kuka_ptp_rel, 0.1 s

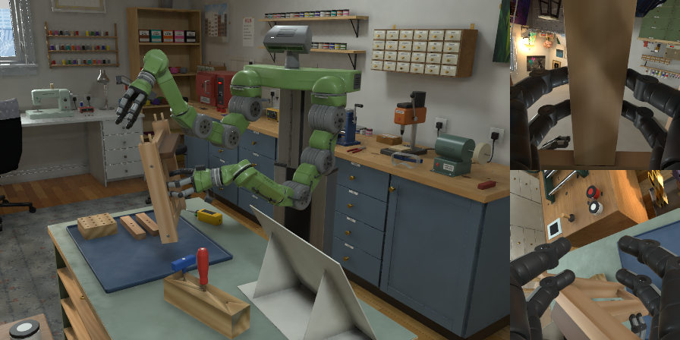R joints 4 51 51 49 145 130 -91, 735 -197 486, 72 15 -68, -42 -68 -60, 43, tips 18 -30 146, 18 30 147, -18 29 146, -18 -29 146. L joints -9 16 21 87 -147 72 34, 673 -75 273, 57 -80 -17, 80 59 -12, 42, tips 18 31 143, 18 -28 144, -18 -28 144, -18 31 145. Torso joints 684. Base. Camera 1688 1002 747, -78 -56 -28, -58 81 2

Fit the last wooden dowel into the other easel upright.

R: PTP_REL {A1 0.64, A2 -2.17, A3 0.14, A4 0.43, A5 -1.15, A6 0.94, A7 1.37}
R: GRIP(44.4)
L: PTP_REL {A1 0.82, A2 -2.28, A3 2.02, A4 2.23, A5 -0.60, A6 2.65, A7 9.24}
L: GRIP(27.6)
